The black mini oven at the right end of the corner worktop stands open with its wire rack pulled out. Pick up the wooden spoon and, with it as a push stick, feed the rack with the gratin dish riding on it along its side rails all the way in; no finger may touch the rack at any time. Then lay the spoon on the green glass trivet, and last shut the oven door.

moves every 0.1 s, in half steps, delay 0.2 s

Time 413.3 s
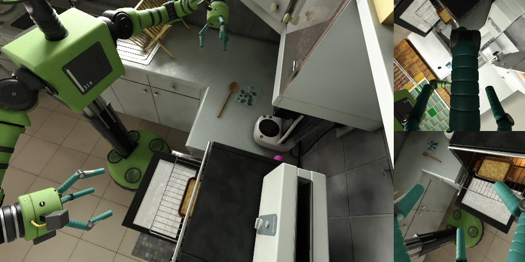C563 R450619265565560546555504417102e365633257 L525618405498548412595474483102e474631479

hold
L504508501504498501500
L508520501510496500492
L514538504521492497500
L521554505531488497487
L525564508537486496500
L527570508541484496495
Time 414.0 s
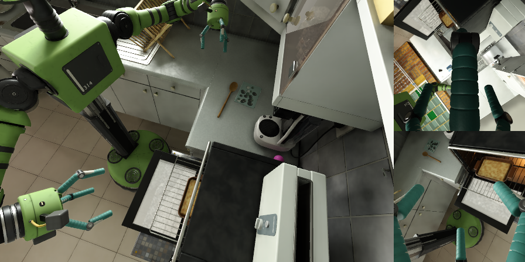C563 R450619265565560546555504417102e365633257 L526621405500552415595474484094e474630479

L529572508543484494500
L529572508543484494496
L529570510543484494500
L527568510543482494495
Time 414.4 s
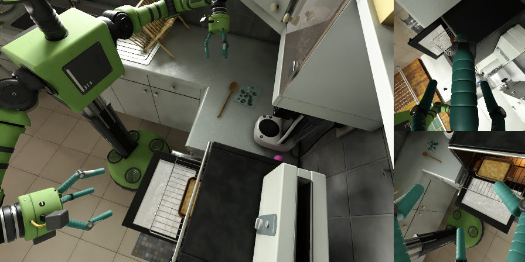C563 R450619265565560546555504417102e365633257 L530633406508570429596475486084e473623481

L527568510543482494500
L527568510543482494495
L527566508543484496500
L527566508543484496496
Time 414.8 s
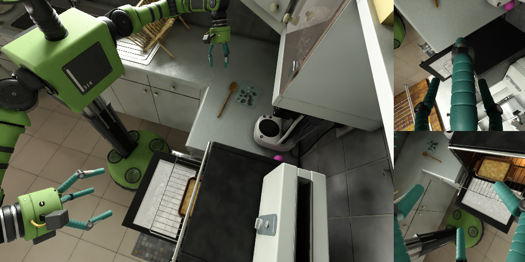C563 R450619265565560546555504417102e365633257 L535645408516586451596476489075e477623478

L527566508545484497500
L527566510545482495495
L527564510543482494500
L527564510544484492495
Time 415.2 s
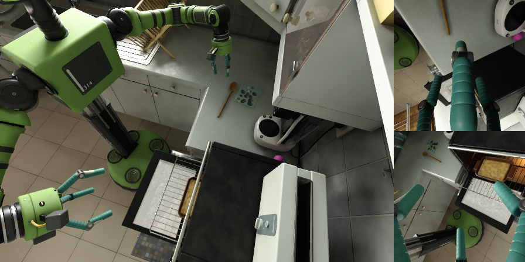C563 R450619265565560546555504417102e365633257 L540656410522595476597476492065e483629470

L526568512543484494500
L526574512543484494494
L528582514543484494500
L528590514543484494494
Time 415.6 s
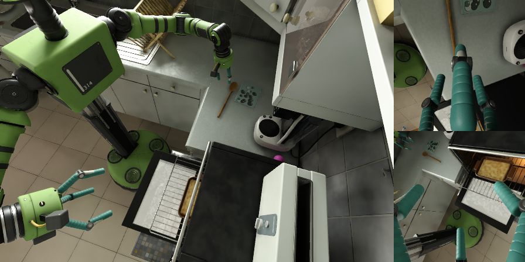C563 R450619265565560546555504417102e365633257 L544667412526597504597474496055e488634461

L530602517543484494500
L532612519541484494496
L531622523537486496500
L529624525533488495500e502540434
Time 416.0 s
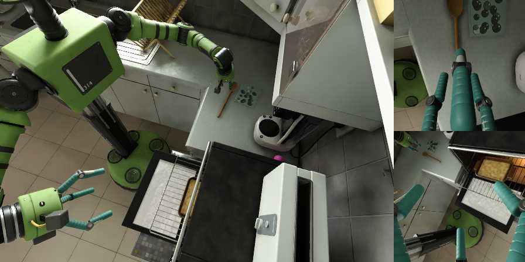C563 R450619265565560546555504417102e365633257 L549682414527591530596473498043e491640451

L523614522525490498500e499534441
L517594519519494497500
L510562512
L503534507504500499497
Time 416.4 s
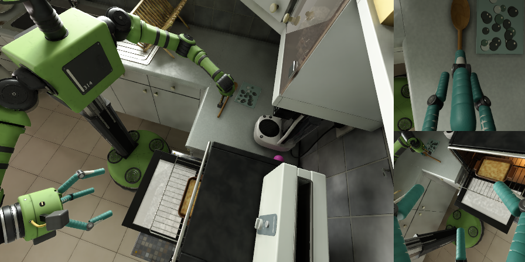C563 R450619265565560546555504417102e365633257 L554703418525582551596471500039e492648439

hold
hold
hold
hold
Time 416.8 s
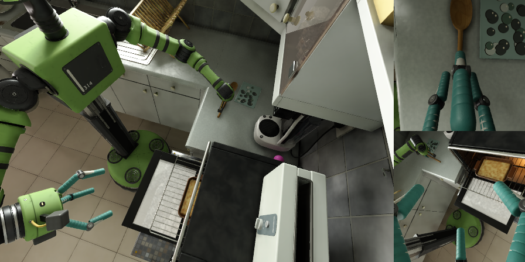C563 R450619265565560546555504417102e365633257 L555711419525580555595470500036e491650435

hold
L505520507
L508540511
L510554516
L508552513
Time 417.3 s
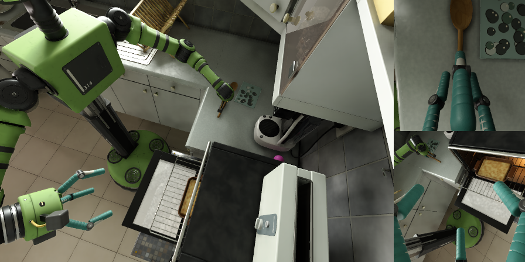C563 R450619265565560546555504417102e365633257 L556711420525580555595470500035e491650435

L506544511
L505538509
L503524507
hold
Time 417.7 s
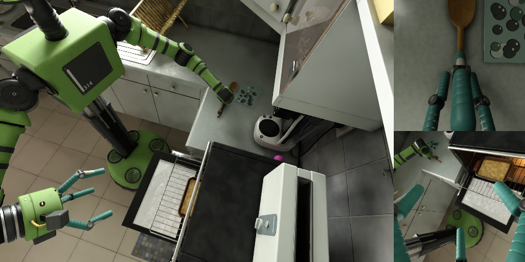C563 R450619265565560546555504417102e365633257 L557720422525580555595470500036e490653432

L500506502500500500490
L500508502500500500490
L500506502500500500490
L502504502500500500475
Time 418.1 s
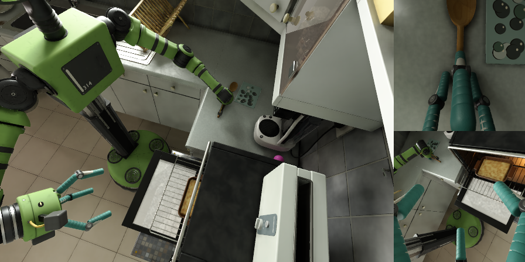C563 R449619265565560546555504417102e365633257 L557722423525580555595470500035e490654430

hold
hold
hold
hold
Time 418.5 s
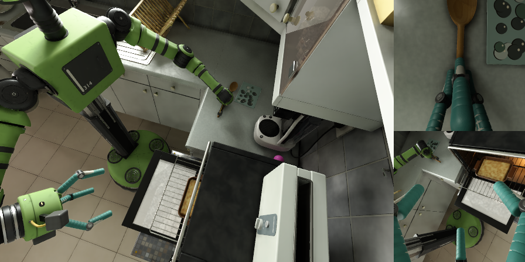C563 R450619265565560546555504417102e365633257 L557723423525580555595470500014e490654430

L495476495498504500500
L488452488494508499500
L466432471490516497500e494480578
L440432452486524496500e489480585
L417446433483532493500
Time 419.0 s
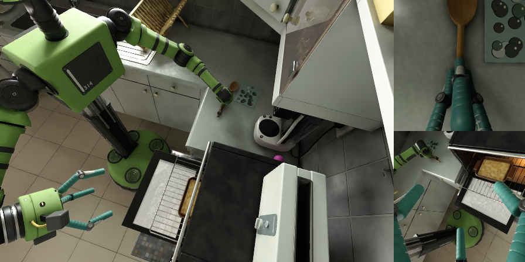C563 R450619265565560546555504417102e365633257 L557720422527580553595470498014e490653434

L403466422481536493500
L398480414481538493500
L396486411479540493500
L394486409479540493500e479506531
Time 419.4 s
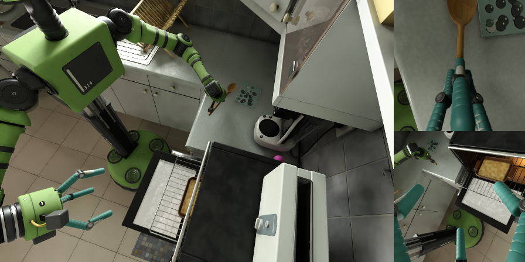C563 R450619265565560546555504417102e366633257 L545710412538583540593465485014e487651448

L394488411477540492500e482506524
L392488411477540492500e484510514
L392488411477542492500e485516508
L393486409477542492500e484522500
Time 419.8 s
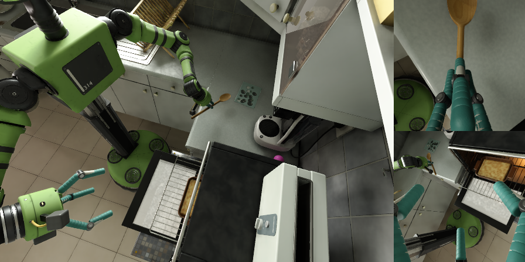C563 R450619265565560546555504417102e366633257 L527708397549585519585458469014e483652454

L394488409477542492500e483526493
L392490411477540492500e474538488
L392490413477538492500e464550486
L388492412475538492500e454560485
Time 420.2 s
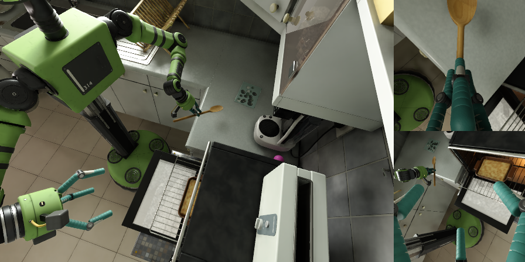C563 R450619265565560546555504417102e366633257 L509706382555584495574449456014e480656454

L388492414473536492500e446562486
L387496416471536492500
L387496418469534493500
L385502420467532493500
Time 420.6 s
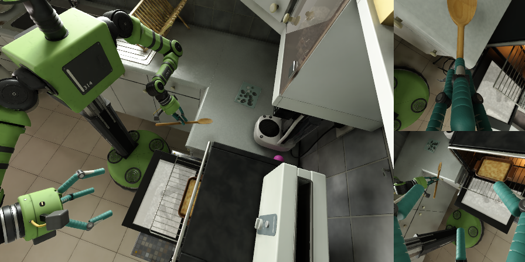C563 R450619265565560546555504417102e365633257 L490704367555578471560439449014e473665452

L384506424464530495500e428548495
L383514430462526496500e412546505
L387520434460524498500e390544516
L388526436458520498500e371540521
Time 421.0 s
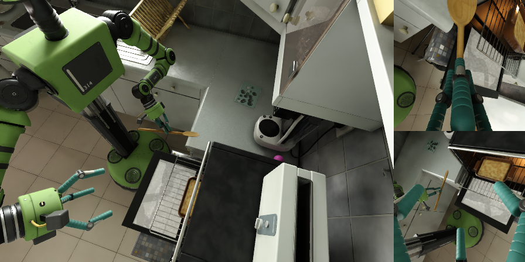C563 R450619265565560546555504417102e365633257 L471704353550568447548427451014e463674449

L395532435458518498500e358534517
L406542427460516498500e355530496
L422550417466516499500e359526472
L448550419476512500500e382522454
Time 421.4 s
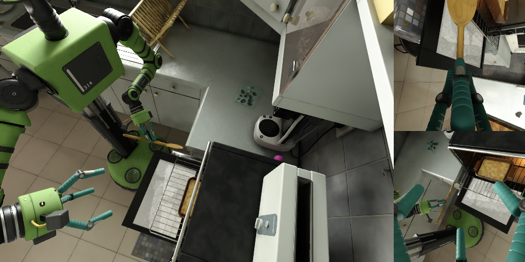C563 R450619265565560546555504417102e365633257 L452708341543552426541416465014e443681451

L470544431484508502500e411516448
L489530456e449510462
hold
hold
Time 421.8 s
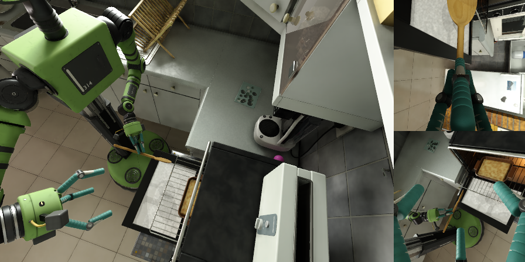C563 R450619265565560546555504417102e365633257 L440716328537538415538411476014e422685445

hold
L502500500
hold
hold
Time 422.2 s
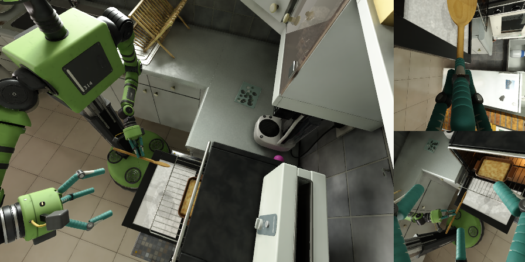C563 R450619265565560546555504417102e366633257 L440718325536537415539411478014e419686443

hold
L502500500
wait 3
L511500496
L519500493500498498500e499502492
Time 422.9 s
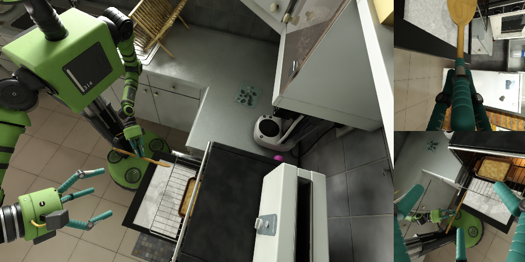C563 R450619265565560546555504417102e366633257 L440718325536537415539411477014e419686443

L528500492e500502490
L528500492e500502490
L529500492e503502490
L536498489e508504487
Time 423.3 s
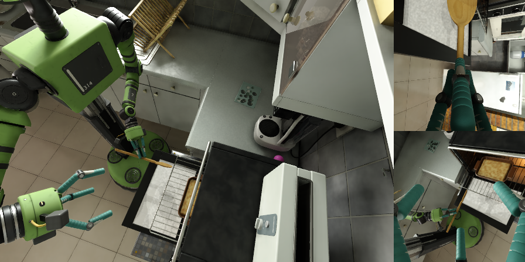C563 R450619265565560546555504417102e366633257 L443718324537537415538410478014e419686442

L549498485
L559498483
L570500480
L572500481
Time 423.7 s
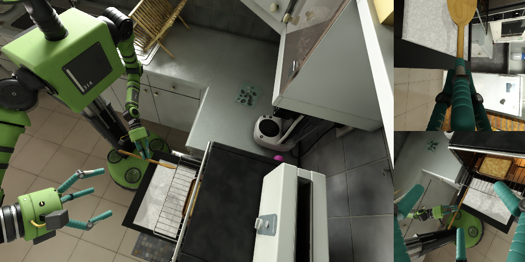C563 R450619265565560546555504417102e365633257 L449718322537537415538410478014e421687440

L572500481
L572500481
L572500481e568496478
L572500479
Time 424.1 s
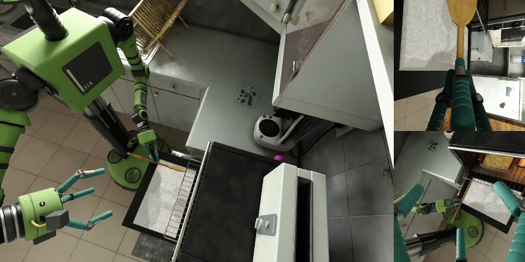C563 R450619265565560546555504417102e365633257 L461718319537537415538410478014e431687436

L572500479
L568498480
L559498485
L548498487
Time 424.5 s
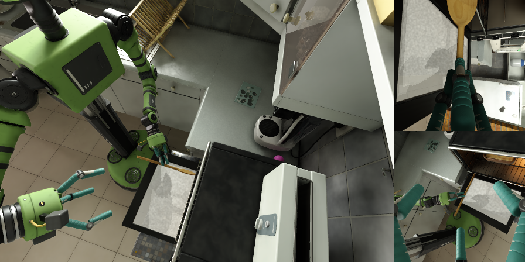C563 R450619265565560546555504417102e365633257 L473718315537537415538410478014e442687432

L536500491
L528500492e510498487
L523500493e507498491
L521500493e507498491
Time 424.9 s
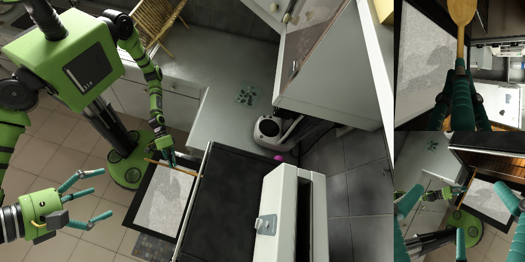C563 R450619265565560546555504417102e365633257 L482718313537537415538410478014e449685429

hold
hold
hold
hold
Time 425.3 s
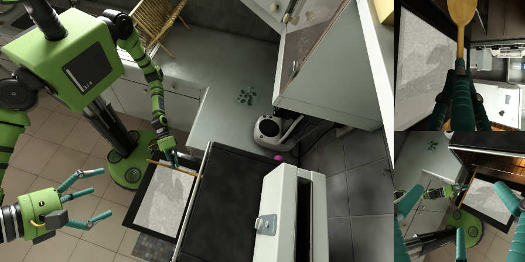C563 R450619265565560546555503417102e365633257 L484718312537537415538410478014e450685428

R505520495498502500496 L490490511504498499500
R503538490496504499488 L469482528511498496500
R500566486494506501500 L442470552521498493500
R496582485494508501480 L424464573530498490500e485496558
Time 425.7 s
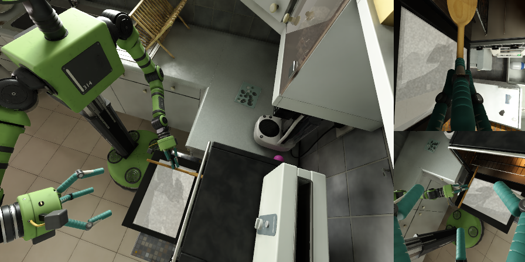C563 R450619265566560546555503417102e365633257 L484718312537538415538410477014e450685428

R492594485492510501500 L432458589538496490500
R493600483492510499473 L449460597542494488500
R493604483490510498500 L473466599544492489500
R493606483492510501492e461550532 L491472602546490489500e507488531
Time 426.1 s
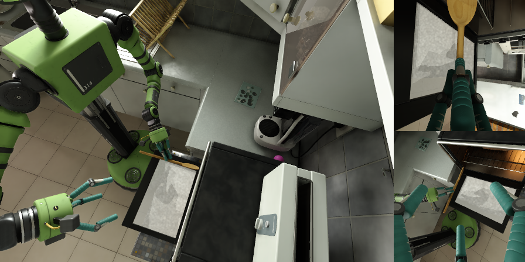C563 R450632263567562541551501414085e358638260 L474712323540548422534413464014e448684437

R488606486492512501500 L512476607546488491500e516486529
R486606488492512501491 L530478612546488491500e525482532
R483606491490510500500 L556484614540486492500e532476539
R483604495490510500492 L576490613535484493500e539468546
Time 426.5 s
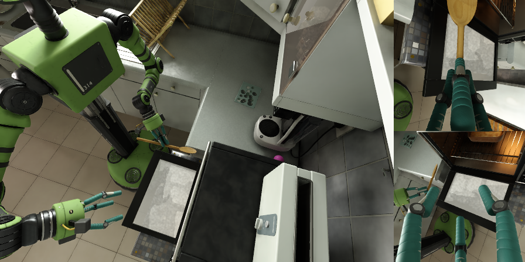C563 R448650260570564533546496411065e351646265 L471707340547564439532423444014e449682443

R478604497490510500500 L595498606529484496500e545458551
R476602500492512501492 L605502597525484498500e546452554
R471602504492510501500 L610506590518486499500e544448553
R469600507492510501492 L613508584514486498500e543448551
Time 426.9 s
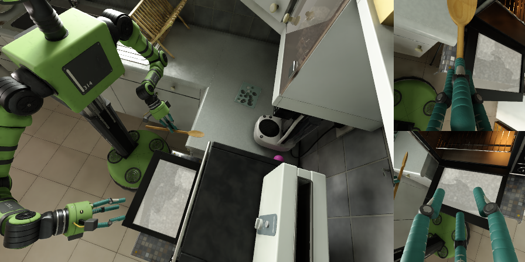C563 R445668259572565525540491409049e345654273 L482705359554573458534436431014e455677451

R464600509490510500500 L613510582514486498500e537448546
R460596512492510501493 L613510580514486500500e534448540
R457594518492510501500 L613510580514486500500e531450533
R452592521492510501493 L613510580512486500500e530454529
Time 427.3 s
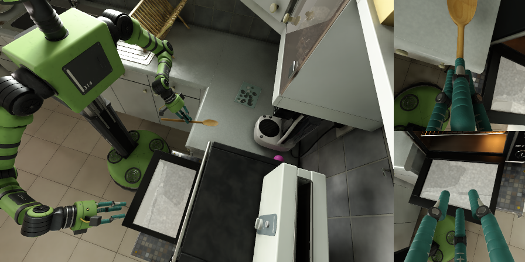C563 R440685259573566518535486407033e339662283 L501706374557577470540443428014e462668460

R449590527492510501500 L613510582512486500500e527458524
R447588528492510501493 L613508582512486500500e526462516
R449588529492508501500 L613508582512486500500e525468510
R451590527492508501496 L613508580512486500500e524474502
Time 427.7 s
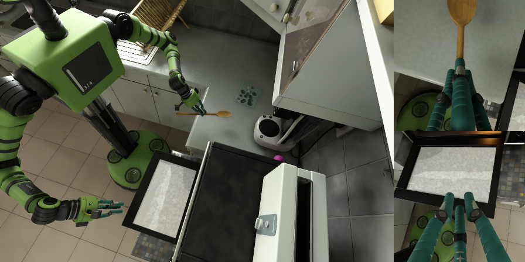C563 R432701263574567510529482406019e332666295 L520708387559579481546449427014e468660465

R456594526494508501500 L611510580512486500500e523480495
R460596524494510501495 L611508580512486500500e524486487
R466598521494508499500 L611508580514486500500e527490482
R473600516492508499500 L611508582514486500500e528494474
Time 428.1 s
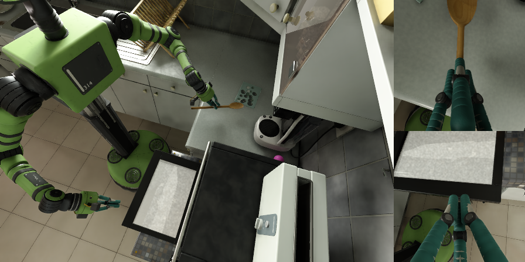C563 R424716268574567503525477406005e327669308 L540710401560580492552454428014e472655466

R488602510494508499500 L611510580514486500500e532496464
R504602503494508501500 L612510578512486500500
R519598497496506501500 L608510577512486500500
R529590492496504501500 L604510573512488498500
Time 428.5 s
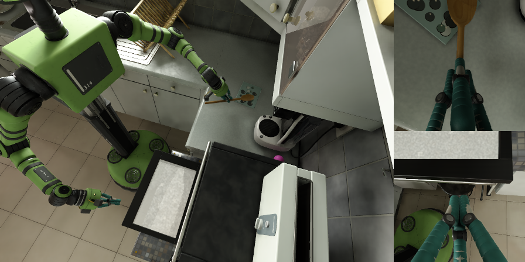C563 R419734271574567497520474406002e328672317 L559711415559580503558460429014e477654462

R536574491 L588512562510490498500
R540560492498502502500 L569518549508492499500
R542546490 L546530531506494499500
R544538491498502500500 L526542518
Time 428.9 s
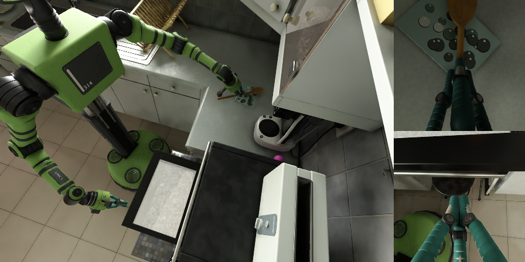C563 R423749270574567493517471406002e337678317 L577713428559580513563465431014e483654452

R544530489 L511546506
R540524492 L504538503
R527514494 L500524500502500500500
hold
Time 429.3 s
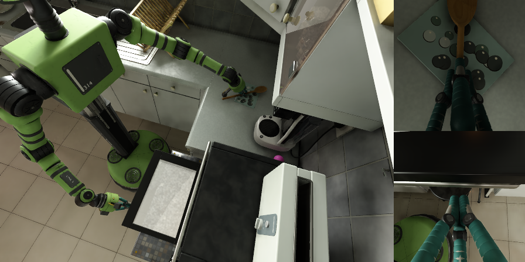C563 R431757268574567492516470406002e346682315 L584719432558579517565466432014e486654444

hold
hold
hold
hold
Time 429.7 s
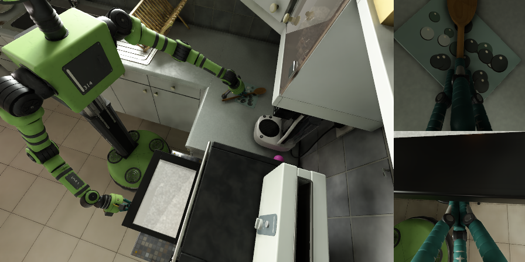C563 R434759267574567492516470406002e350683314 L584722433558579518565467432014e487655442

hold
L500502500500500500514
hold
hold
hold
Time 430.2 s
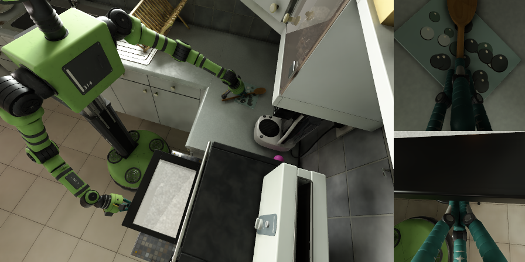C563 R434758267574567492516470406002e350683314 L584722432558579518565467432017e487655442

hold
hold
R506486499 L498482500
R510470498502500502500e492498501 L494458497498500500507
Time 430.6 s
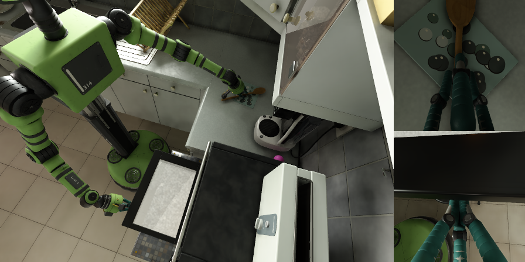C563 R434758267574567492516470406002e350683314 L583722432558579518565467432028e487655442

R510448498501500504500 L492434497
R502432498501502506500 L486422498500500500528
R504402499499502506500 L478416497e494470554
R511382496499502508500 L472410496500500500539
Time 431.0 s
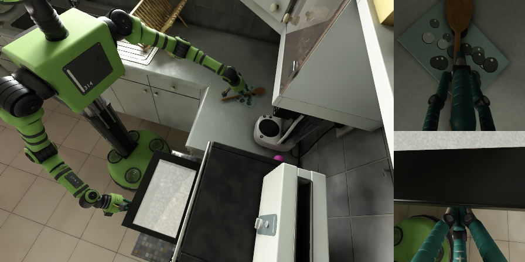C563 R434754267572569493517472406002e348683314 L583715432559579517565467432038e486654446

R521372493499502508500 L469410493
R532370491499502508500e502496486 L465412491500500502535
R542370488499502508500e522502475 L469420491
R553374484501502508500 L475434492
